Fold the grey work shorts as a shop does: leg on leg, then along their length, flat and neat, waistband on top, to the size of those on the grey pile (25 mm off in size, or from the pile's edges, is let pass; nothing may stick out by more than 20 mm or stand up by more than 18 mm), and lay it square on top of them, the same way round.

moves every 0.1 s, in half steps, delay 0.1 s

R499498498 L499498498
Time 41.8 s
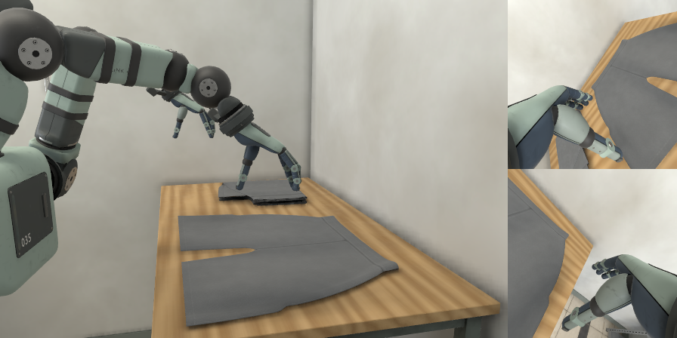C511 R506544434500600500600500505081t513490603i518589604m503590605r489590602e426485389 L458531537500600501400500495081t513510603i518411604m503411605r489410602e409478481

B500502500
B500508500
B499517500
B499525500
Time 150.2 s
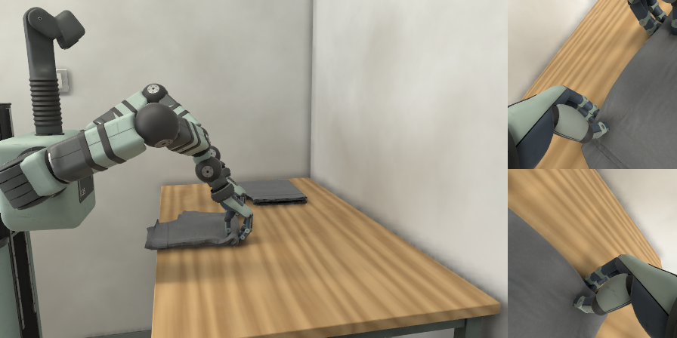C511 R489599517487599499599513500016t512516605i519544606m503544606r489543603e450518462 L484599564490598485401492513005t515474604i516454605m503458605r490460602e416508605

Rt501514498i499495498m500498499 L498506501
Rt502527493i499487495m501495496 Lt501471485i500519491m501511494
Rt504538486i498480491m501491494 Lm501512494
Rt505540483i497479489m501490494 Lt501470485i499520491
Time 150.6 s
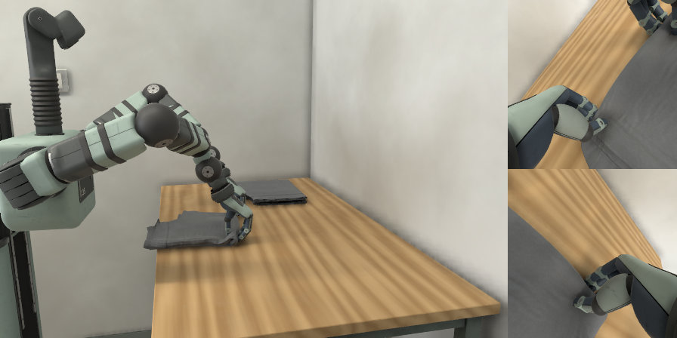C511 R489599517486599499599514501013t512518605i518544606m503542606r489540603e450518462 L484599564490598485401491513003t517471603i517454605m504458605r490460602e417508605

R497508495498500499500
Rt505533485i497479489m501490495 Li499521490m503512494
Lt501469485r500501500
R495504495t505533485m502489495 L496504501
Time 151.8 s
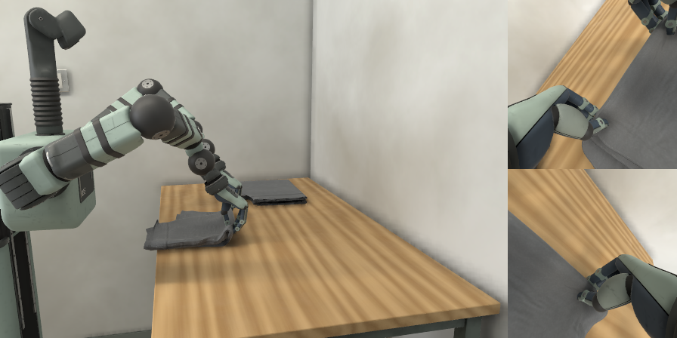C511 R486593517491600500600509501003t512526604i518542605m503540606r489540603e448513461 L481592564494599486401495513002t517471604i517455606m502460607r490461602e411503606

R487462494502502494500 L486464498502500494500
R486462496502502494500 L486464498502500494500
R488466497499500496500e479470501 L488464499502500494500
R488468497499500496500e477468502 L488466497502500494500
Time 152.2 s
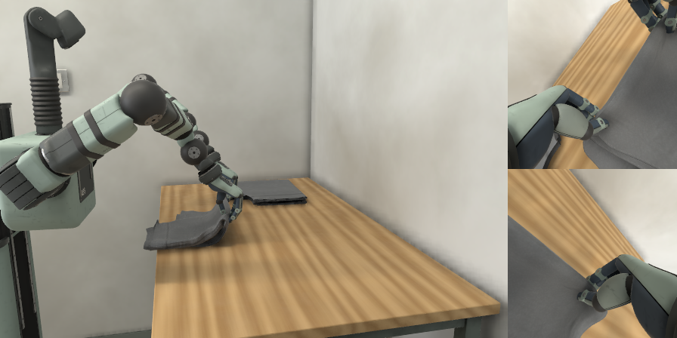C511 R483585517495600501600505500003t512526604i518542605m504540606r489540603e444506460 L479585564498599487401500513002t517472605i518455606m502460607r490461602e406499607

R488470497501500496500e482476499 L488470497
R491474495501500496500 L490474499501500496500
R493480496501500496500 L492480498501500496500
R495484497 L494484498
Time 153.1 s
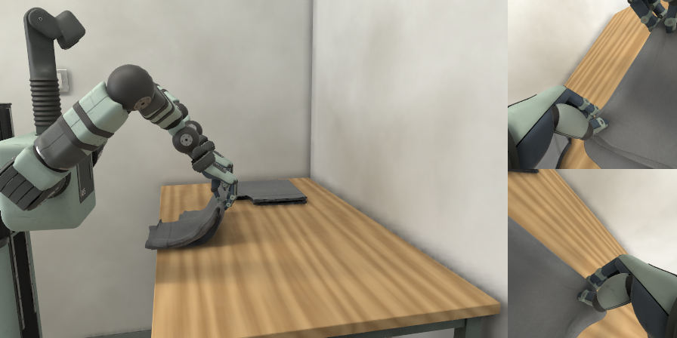C511 R481577516499600501600501501003t512526604i518542605m504540606r489540603e439499459 L477576563502599488401504513002t517472605i518455606m502460607r490461602e400495608

R496484499 L498486499
R496470499e484480500 L496472499
R497464497501498498500e475472502 L496466499502498499500
R495464497 L494466498
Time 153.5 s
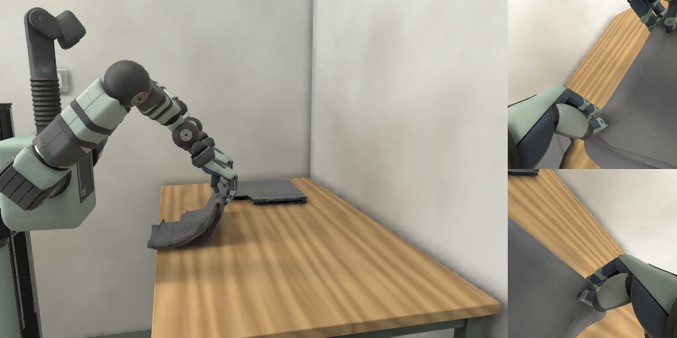C511 R481573516500600501600500501003t512526604i518542605m504540606r489540603e437497459 L476573563502599488401504513002t517472605i518455606m502460607r490461602e399494608

R495464497 L496464499
R496462499498500499500 L496462499
R496462499 L496462499
R495462497 L495462497
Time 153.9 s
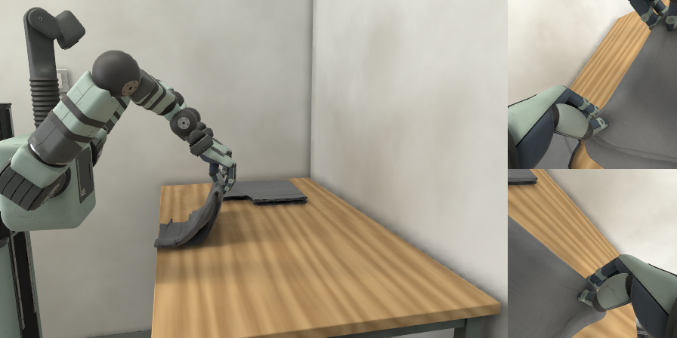C511 R480565516500600500600500501003t512526604i518542605m504540606r489540603e432492459 L476565563503599488401504512002t517472605i518455606m502460607r490461602e395491607

R495462497 L495462497t500465482
R497460497500498500500 L495460497500498500500
R497460497 L494462498
R497460497 L497460497
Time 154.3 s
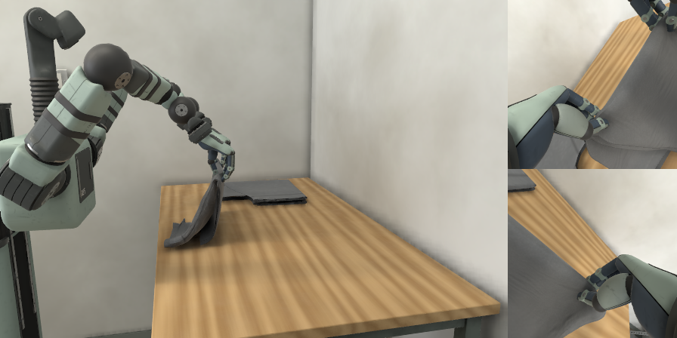C511 R480557516500600500600500502003t512526604i518542605m504540606r489540603e429489458 L475557563503599488401504511002t517472605i519455606m502460607r490461602e391489606

R495462497 L495462497
R495462497e496496499 L495462497
R497462497498498499500e498498499 L495464497e495496495
R497466497 L495464497502498501500e498500501
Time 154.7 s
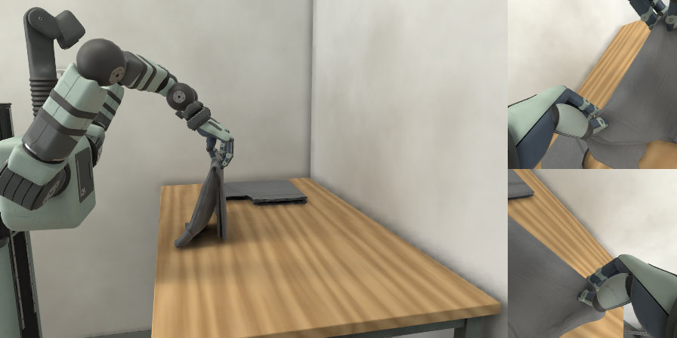C511 R479549516500600500600500502003t512526604i518542605m504540606r489540603e426487457 L474549563503599488401504511002t517472605i519455606m502460607r490461602e388486604

R497466497 L495466497e503504505
R497466497 L495466497e505506505
R497470497 L495470497e503504503
R497472497500498500500 L495472497e502502501
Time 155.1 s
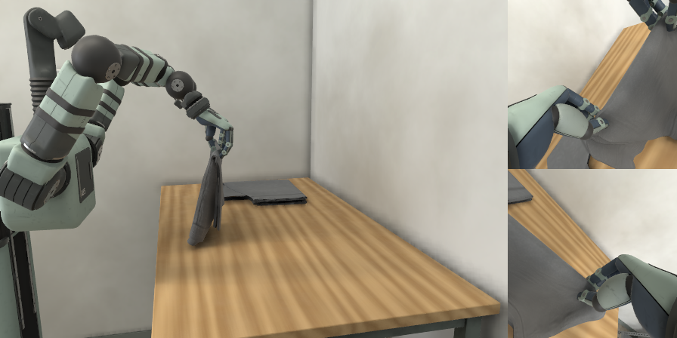C511 R479542515500600499600500503003t512526604i518542605m504540606r489540603e424485457 L474542562502599489401504510002t517472605i519455606m502460607r490461602e387487605

R497474495 L497474495500498500500e504500499
R497478495498500499500 L495478495e504500499
R497482495498500499500 L495482495e504500499
R499484496498498499500 L497484497e506502500
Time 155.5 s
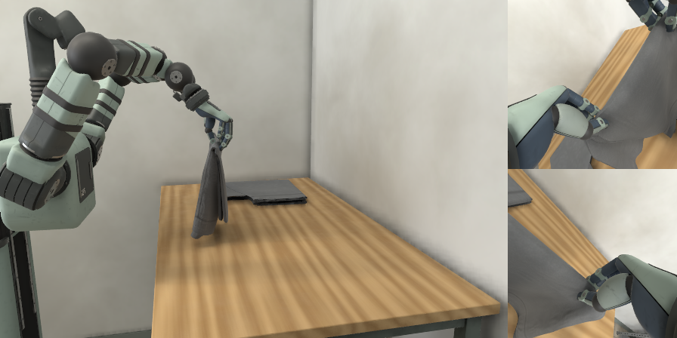C511 R479537515500600498600500504003t512526604i518542605m504540606r489540603e422484458 L473537561502599488401504510002t517472605i519455606m502460607r490461602e387487605

R500488494498494499500 L497486495500494500500e509502496
R500490492499490498500 L496490493501490498500e508500494
R501490490499488498500 L495490488502488499500e509496490
R501490488499486498500 L493490486500488500500e509494488
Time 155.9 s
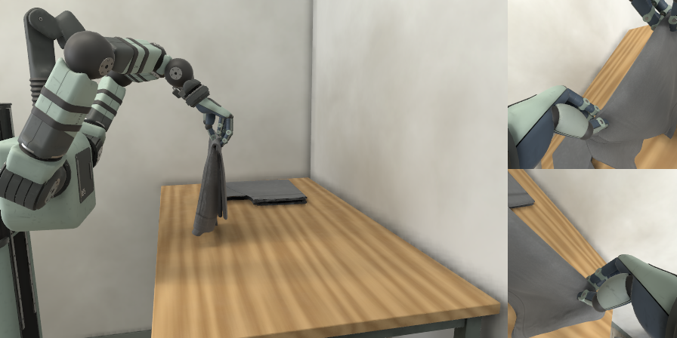C511 R479535514501600497600499509003t512526604i518542605m504540606r489540603e421484457 L473535560504599488400504505002t517472605i519455606m502460607r490461602e388487605

R502492484498486499500 L494492484500488500500e506492485
R505492483498486499500 L493492481501488498500
R505492481498486499500 L491492479501488498500
R506492479499486498500 L490492475500488500500e511494480
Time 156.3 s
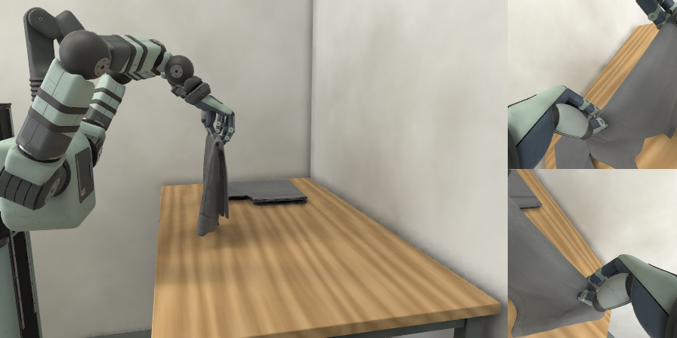C511 R480533511502600496598498520003t513526605i518542605m504540606r489540603e421484452 L472533557505599489400504495002t517472605i519455606m502460607r490461602e389486602

R506494477499486498500 L491492473500488500500e517496482
R507494475498486499500 L491492471500488500500e514492477
R507492473498488499500 L489494470500488500500
R510492472499488498500 L488494468501488498500
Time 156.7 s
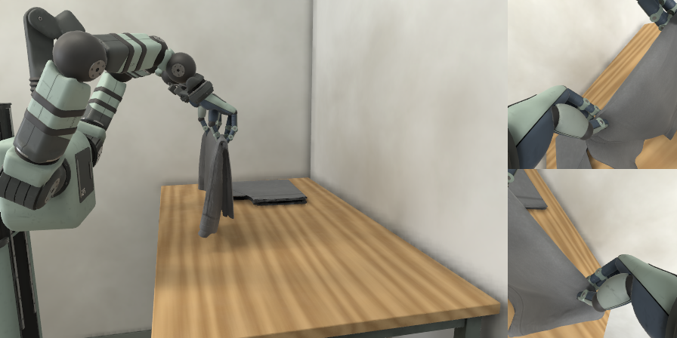C511 R482532506504600495595498530003t513526605i518542605m504540606r489540603e420485446 L470532551506599489401504486002t517472605i519455606m502460607r490461602e391484597

R510494472499486498500 L486494465501488498500
R508494471498486499500 L487494463500490500500
R510494470498488499500 L488494461500490500500
R512494470499488498500 L488494460500488500500
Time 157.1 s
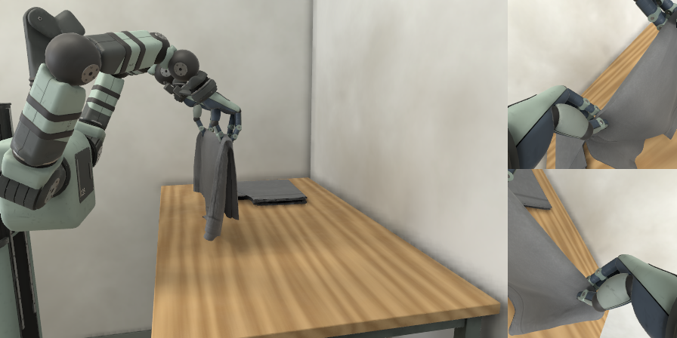C511 R485531500505600494592498540003t513526605i518542605m504540606r489540603e420487439 L468531543507599490403505478002t517472605i519455606m502460607r490461602e392481590

R511494468499488498500 L488496460500488500500
R511494468499488498500 L487496457500490500500
R510494470496488499500 L487496457501490498500
R510496470496488499500 L487496457501490498500
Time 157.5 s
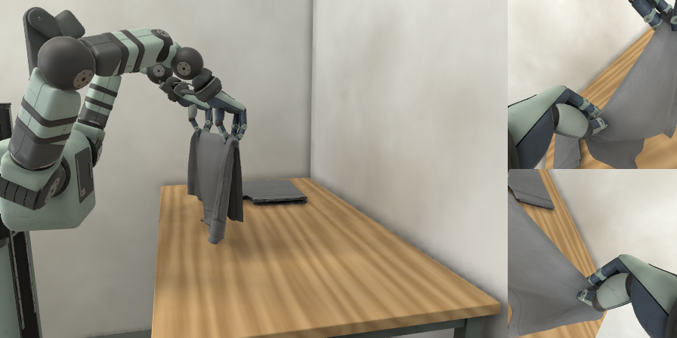C511 R488530493507600494588497548003t513526605i518542605m504540606r490540603e420489433 L466530534508599490405505470002t517472605i519455606m502460607r490461602e392478580

R510496472499488498500 L487496457500490500500
R510496470499488498500 L489496456500490500500
R510496470498490499500 L489498456500490500500
R510496472498490499500 L489498458500490500500
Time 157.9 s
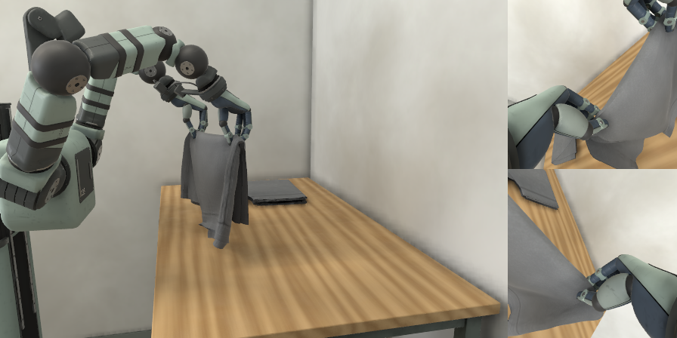C511 R491530486509599493583497556002t513526605i518542605m504540606r490540603e419491429 L464530523510599491407506463002t516472605i519455606m502460607r490461603e392477569

R509496473499490498500 L489498458500490500500
R509496473499490498500 L489498458500490500500
R507496473498490499500 L489498458500492500500
R509496475498490499500 L489498458501492498500
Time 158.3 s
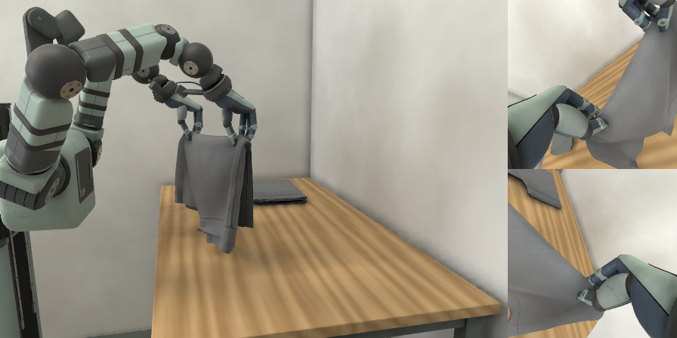C511 R494529479510599493579497562002t513526605i518542605m504540606r490540603e419492425 L462530513510599492410506456002t516472605i519455606m502460607r490461603e392477557

R508496477499490498500 L490498460499492498500
R506498477499490498500e507512489 L490498460498492499500
R506498477498492499500 L491498463500492500500
R506498479498492499500 L493498465500492500500
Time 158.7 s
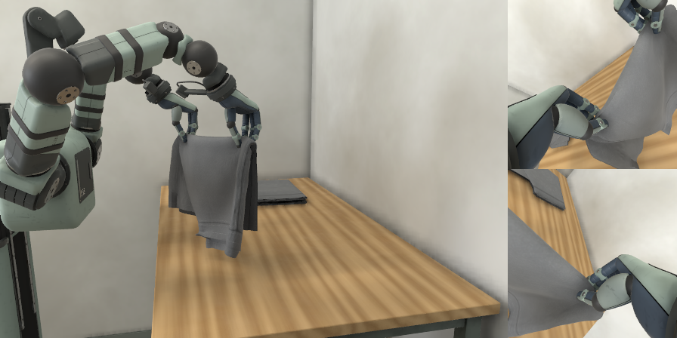C511 R496529474511599493574497568002t514526605i518542605m504540606r490539603e419494423 L460530504511599492413506451002t516472605i519455606m502460607r490461603e391479546

R503496488 L493498480
hold
hold
hold
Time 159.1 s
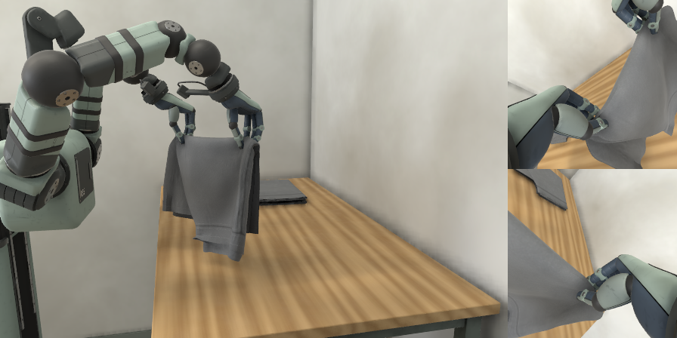C511 R497529471511599492572497570002t514526605i518542605m504540606r490539603e419495422 L460530500512599493415506448002t516471605i519455606m502460607r490461603e390481539

hold
hold
hold
hold
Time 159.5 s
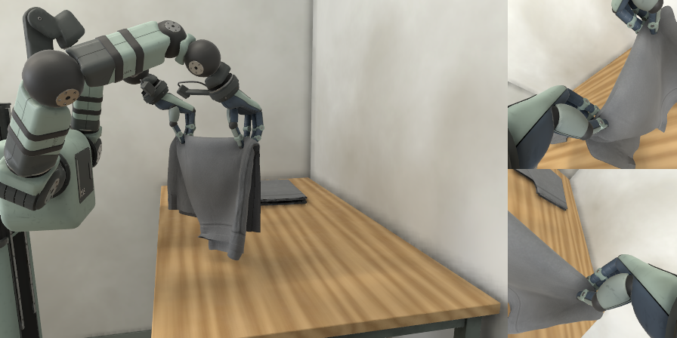C511 R497529471511599492572497569002t514526605i518542605m504540606r490539603e419495422 L460530500512599493415506448002t516472605i519455606m502460607r490461602e390481540

hold
hold
hold
hold
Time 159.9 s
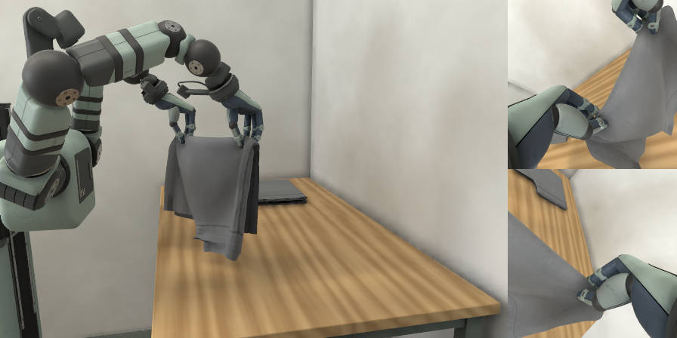C511 R497529471511599492572497569002t514526605i518542605m504540606r490539603e419495422 L460530500512599493415506448002t516471605i519455606m502460607r490461603e390481540

hold
hold
hold
L496498501
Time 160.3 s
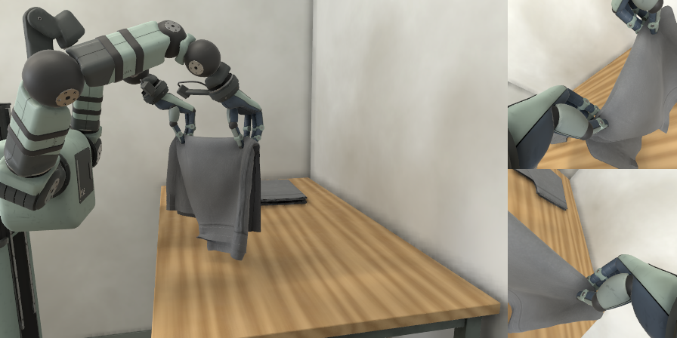C511 R497529471511599492572497569002t514526605i518542605m504540606r490539603e419495422 L460530500512599493415506448002t516472605i519455606m502460607r490461602e390481540

hold
hold
L497498503
hold
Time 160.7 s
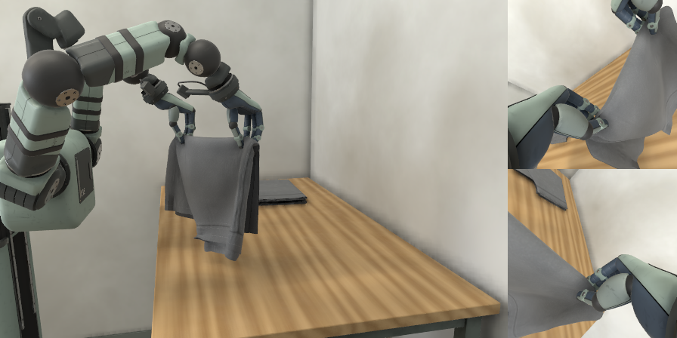C511 R497529471511599492572497569002t514526605i518542605m504540606r490539603e419495422 L460530500512599493415506448002t516471605i519455606m502460607r490461602e390481539

hold
hold
hold
hold
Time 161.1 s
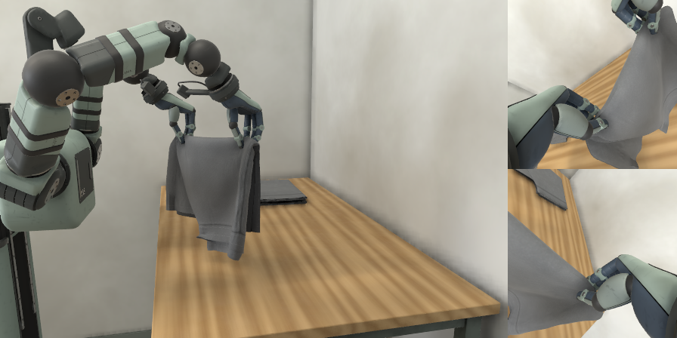C511 R497529471511599492572497569002t514526605i518542605m504540606r490539603e419495422 L460530500512599493415506448002t516472605i519455606m502460607r490461602e390481539

hold
hold
hold
hold
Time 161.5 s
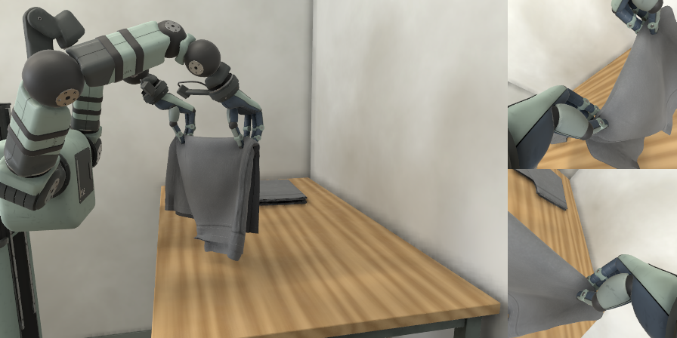C511 R497529471511599492572497569002t514526605i518542605m504540606r490539603e419495422 L460530500512599493415506448002t516472605i519455606m502460607r490461602e390481539

hold
hold
hold
hold
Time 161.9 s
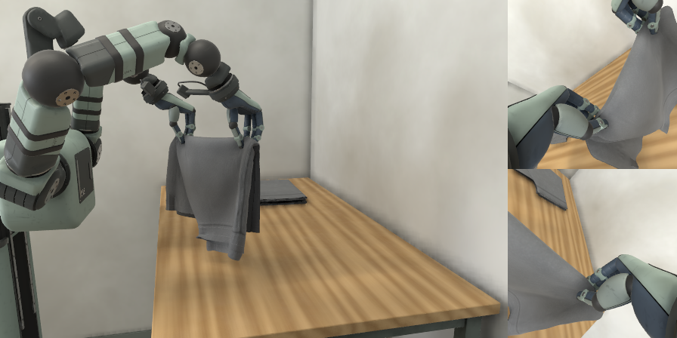C511 R497529471511599492572497569002t514526605i518542605m504540606r490539603e419495422 L460530500512599493415506448002t516472605i519455606m502460607r490461603e390481539

hold
hold
hold
hold
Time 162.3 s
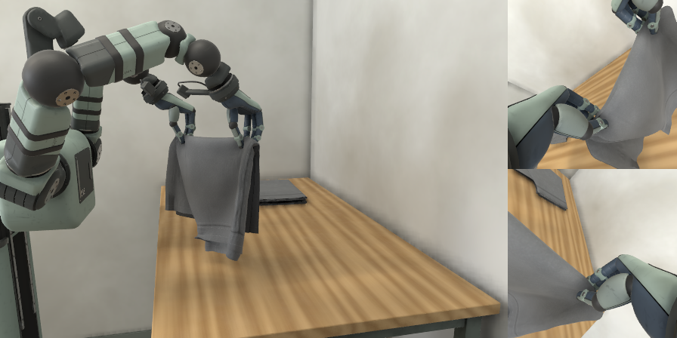C511 R497529471511599492572497569002t514526605i518542605m504540606r490539603e419495422 L460530500512599493415506448002t516472605i519455606m502460607r490461603e390481539

hold
hold
hold
hold
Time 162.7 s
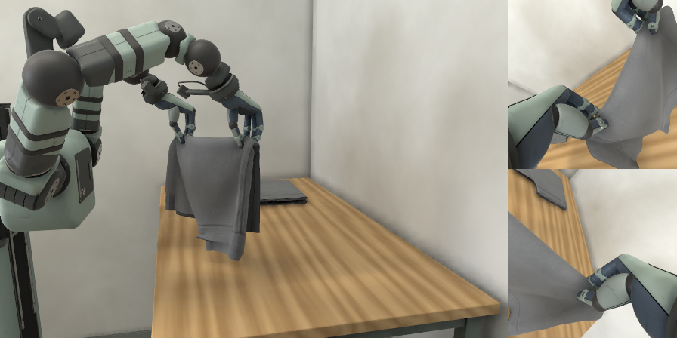C511 R497529471511599492572497569002t514526605i518542605m504540606r490539603e419495422 L460530500512599493415506448002t516472605i519455606m502460607r490461603e390481539

hold
hold
hold
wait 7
B503499506
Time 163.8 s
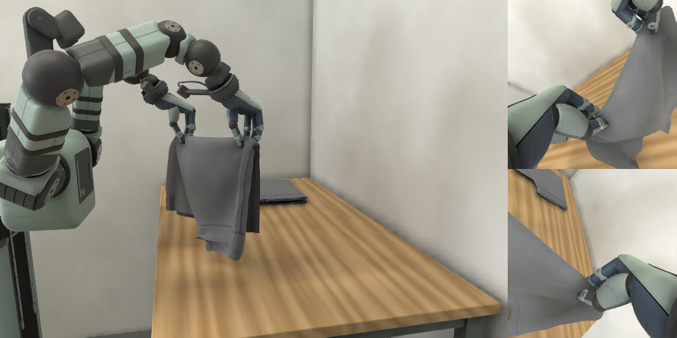C511 R497529471511599492572497569002t514526605i518542605m504540606r490539603e419495422 L460530500512599493415506448002t516472605i519455606m502460607r490461602e390481539

B507498516
B513497528
B518496538
B523496548
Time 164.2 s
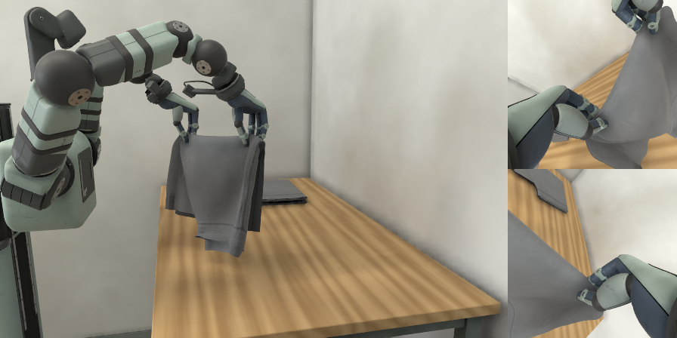C511 R501529477512599493569497573002t514526605i518542605m504540606r490539603e426495425 L463529504512599493417506445002t516471605i519455606m502460607r490461603e392481541

Ri497478488 B528495557
B531494564
B533494569
B535494574
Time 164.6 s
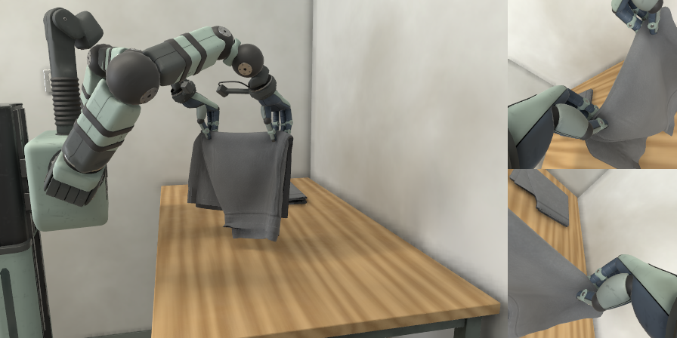C511 R517529502513599495555497583002t514526605i518542605m504540606r490539603e451495437 L475530522513599495428506431002t516471605i519455606m502460607r490461603e398481546

B537494576
B537494578
B537494577
B536494575
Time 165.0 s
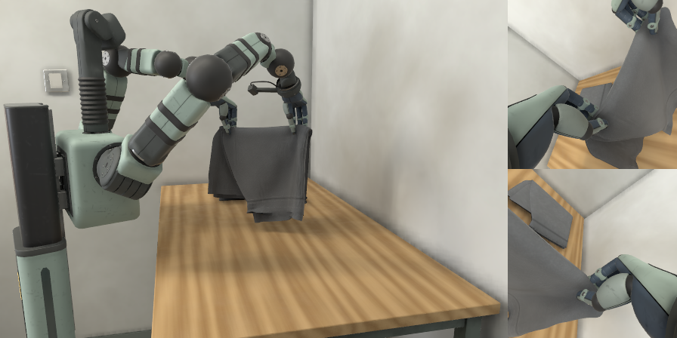C511 R531529539514599498535497594002t514526605i518542605m504540606r490539603e482495461 L485530549514599498445506417002t516471605i519455606m502460607r490461603e405481555

B533494570
B530495564
B527495557
B523495548
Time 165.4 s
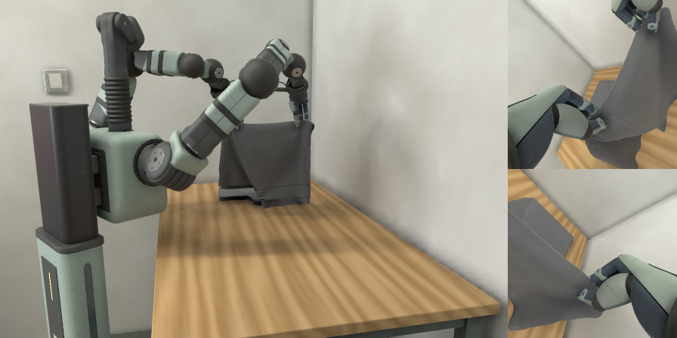C511 R535529576514599501514497599002t514526605i518542605m504539606r490539603e505495489 L489530576514599501465506407002t516471605i519455606m502459607r490461603e409481564

B518496539
B513497528
B508498517
hold
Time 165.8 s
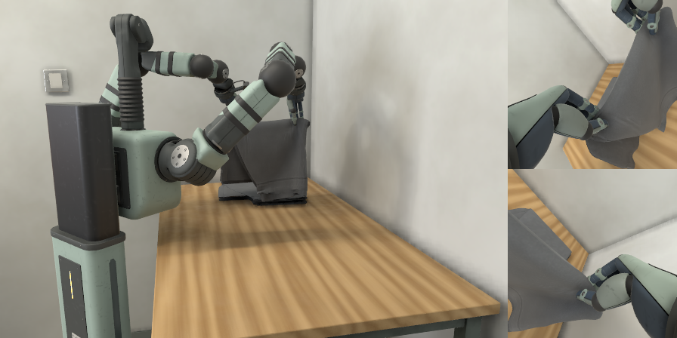C511 R535529597513599503501497600002t514526605i518542605m504539606r490539603e515495507 L489530591513599503476506403002t516471605i519455606m502459607r490461603e411481569

hold
B500500500
hold
hold
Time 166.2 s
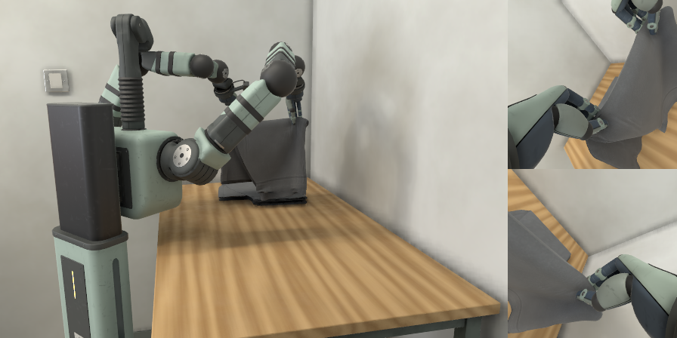C511 R534529599514599503500497600002t514526605i518542605m504539606r490539603e516495509 L488529592514599503477506403002t516471605i519455606m502459607r490461603e411481570

hold
hold
hold
hold
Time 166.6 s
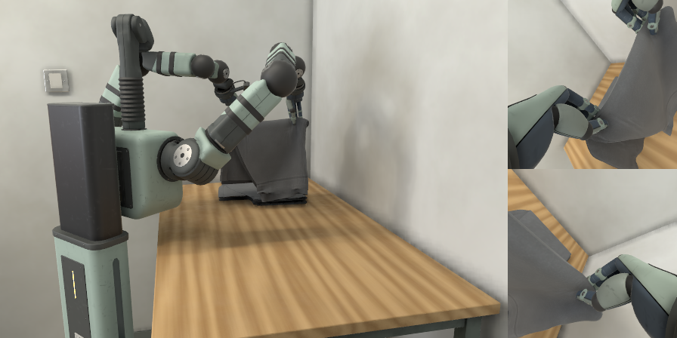C511 R534529599513599503500497600002t514526605i518542605m504539606r490539603e516495509 L488530593513599503478506403002t516471605i519455606m502459607r490461603e411481570

hold
hold
hold
hold
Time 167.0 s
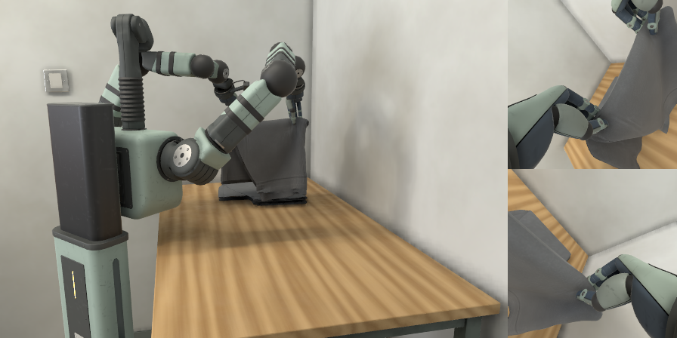C511 R534529599513599503500497600002t514526605i518542605m504539606r490539603e516495509 L488530593513599503478506403002t516471605i519455606m502459607r490461603e411481570

hold
hold
hold
hold
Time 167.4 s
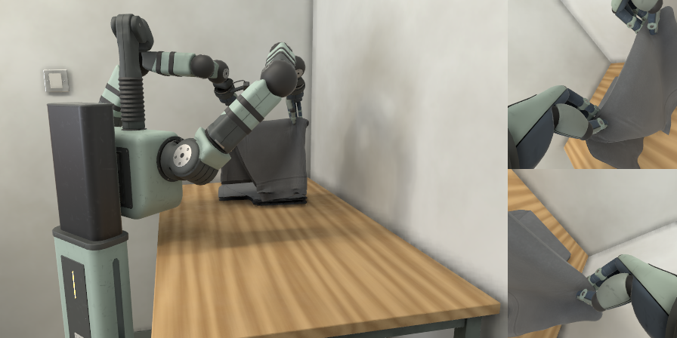C511 R534529599513599503500497600002t514526605i518542605m504539606r490539603e516495509 L488530593513599503478506403002t516471605i519455606m502459607r490461603e411481570

hold
hold
hold
hold
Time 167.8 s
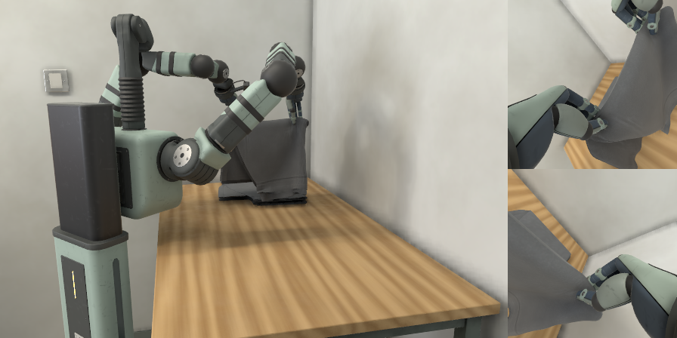C511 R534529599513599503500497600002t514526605i518542605m504539606r490539603e516495509 L488530593513599503478506403002t516471605i519455606m502459607r490461603e411481570

hold
hold
hold
hold
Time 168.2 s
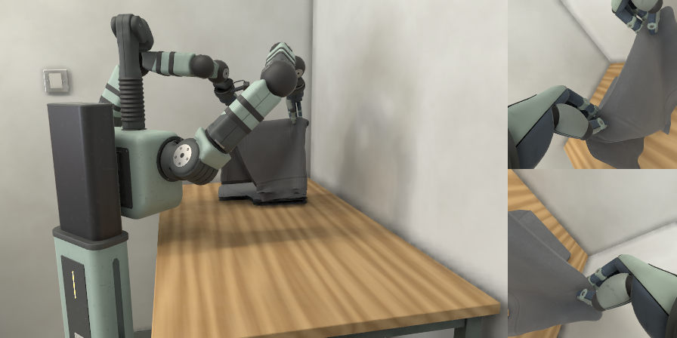C511 R534529599513599503500497600002t514526605i518542605m504539606r490539603e516495509 L488530593513599503478506403002t516471605i519455606m502459607r490461603e411481570

hold
hold
hold
hold
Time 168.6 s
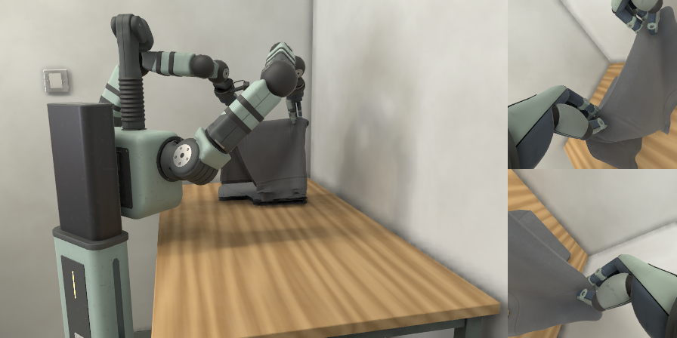C511 R534529599513599503500497600002t514526605i518542605m504539606r490539603e516495509 L488530593513599503478506403002t516471605i519455606m502459607r490461603e411481570

hold
hold
hold
hold
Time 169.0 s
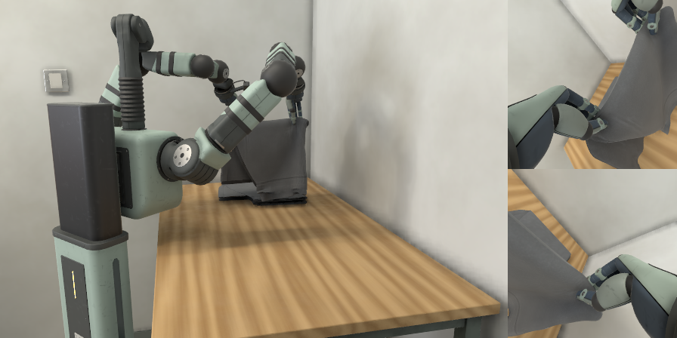C511 R534529599513599503500497600002t514526605i518542605m504539606r490539603e516495509 L488530593513599503478506403002t516472605i519455606m502459607r490461603e411481570

hold
hold
hold
hold
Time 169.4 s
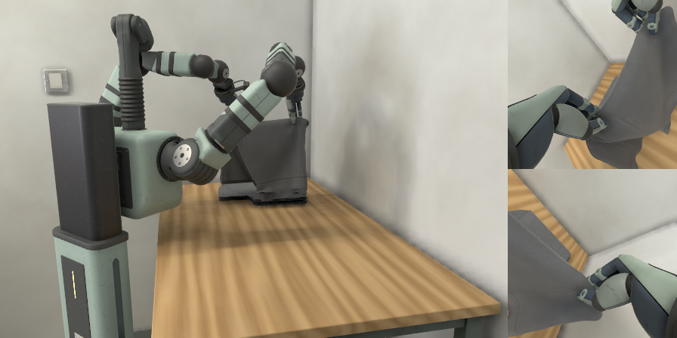C511 R534529599513599503500497600002t514526605i518542605m504539606r490539603e516495509 L488530593513599503478506403002t516472605i519455606m502459607r490461603e411481570

hold
hold
hold
hold
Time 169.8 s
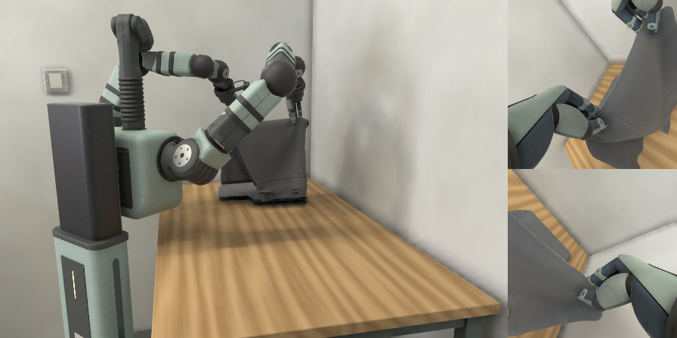C511 R534529599513599503500497600002t514526605i518542605m504539606r490539603e516495509 L488530593513599503478506403002t516472605i519455606m502459607r490461603e411481570

hold
hold
hold
hold
